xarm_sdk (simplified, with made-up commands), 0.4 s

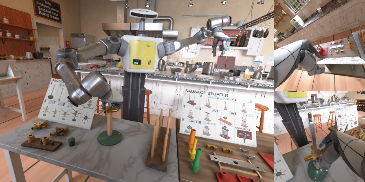R 492 -271 200, -55 -17 -82, -26 97 -3, 35, tips 13 16 134, 16 86 135, 7 47 80, -11 44 71. L 427 421 504, 0 0 -100, -100 0 0, 24, tips 14 -23 134, 17 -78 135, 7 -47 80, -11 -43 71. Base. Camera 1129 -313 471, -93 26 -27, 26 97 6
right.set_servo_cartesian([492.2, -270.5, 200.4, -178.2, -35.0, -166.1])
right.set_gripper_position(283)
right.move_thumb(12.9, 15.6, 133.8)
right.move_index(15.7, 85.6, 135.4)
right.move_middle(7.1, 46.9, 79.7)
right.move_ring(-11.2, 43.9, 71.2)
left.set_servo_cartesian([426.7, 421.0, 503.7, 179.9, 0.0, -90.0])
left.set_gripper_position(194)
left.move_thumb(14.0, -22.7, 133.9)
left.move_index(16.7, -78.0, 135.1)
left.move_middle(6.7, -47.0, 80.3)
left.move_ring(-11.1, -43.2, 71.2)
base.move(0.0, 0.0, 0.0)

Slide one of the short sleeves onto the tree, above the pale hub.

right.set_servo_cartesian([521.9, -285.4, 255.4, -174.9, -34.3, -163.6])
right.set_gripper_position(239)
right.move_thumb(13.9, 19.6, 133.8)
right.move_index(16.7, 80.6, 135.4)
right.move_middle(7.1, 47.0, 79.6)
right.move_ring(-11.1, 43.9, 71.4)
left.set_servo_cartesian([426.8, 421.3, 503.6, 179.9, 0.0, -90.0])
left.set_gripper_position(197)
left.move_thumb(14.0, -22.6, 134.3)
left.move_index(16.1, -78.6, 135.3)
left.move_middle(6.6, -47.3, 80.6)
left.move_ring(-11.2, -43.2, 71.3)
